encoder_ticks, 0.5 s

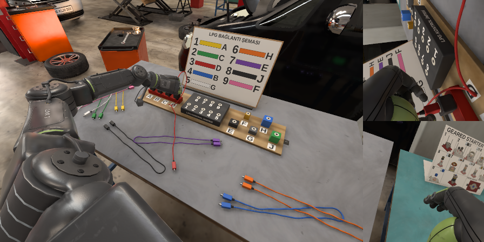R joints 76 80 -63 105 76 -68 40, 495 -393 1036, 4 17 -98, 98 -17 1, 96, tips 15 -12 123, 21 106 124, 4 106 125, -13 107 122, -28 104 102. L joints 43 76 -53 75 129 -31 -122, 567 522 909, 72 30 -62, -37 93 2, 11, tips 15 -28 124, 15 -66 125, 7 -43 70, -10 -40 63, -21 -39 58. Torso joints 407. Base. Head 42 45. Camera 83 54 1378, 52 47 -71, 66 -75 0
2918,2953,1329,3248,2917,1275,2505,96,15,-12,123,21,106,124,4,106,125,-13,107,122,-28,104,102,2539,2916,1443,2902,3519,1699,663,11,15,-28,124,15,-66,125,7,-43,70,-10,-40,63,-21,-39,58,407,0,0,2048,2521,2563

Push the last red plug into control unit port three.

2918,2951,1329,3247,2917,1275,2504,96,15,-12,123,21,106,124,4,106,125,-13,107,122,-28,104,102,2548,3043,1422,3097,3408,1707,926,11,16,-28,124,15,-66,125,7,-43,73,-10,-40,66,-21,-40,59,407,0,0,2048,2519,2563
